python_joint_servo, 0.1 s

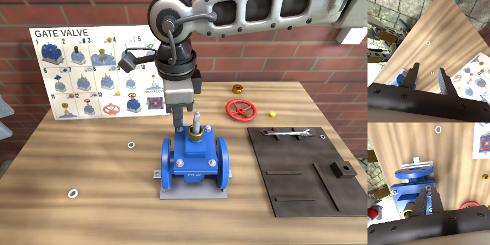R joints 106 12 -102 98 -75 80 -14, 389 14 183, 0 0 -100, 99 12 0, 12. L joints 145 73 -122 129 -65 97 -7, 301 284 274, 0 0 -100, 87 50 0, 43. Torso joints 353. Base. Head 0 49. Camera 118 0 476, 66 0 -75, 0 -100 0
right.servo_j([1.850, 0.213, -1.774, 1.708, -1.314, 1.397, -0.246])
right.gripper.move(0.012)
left.servo_j([2.538, 1.274, -2.135, 2.259, -1.140, 1.697, -0.115])
left.gripper.move(0.043)
torso.move(0.353)
base.move(0.000, 0.000, 0.000)
head.move(0.000, 0.849)

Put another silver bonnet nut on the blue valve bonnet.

right.servo_j([1.831, 0.212, -1.790, 1.715, -1.335, 1.377, -0.239])
right.gripper.move(0.007)
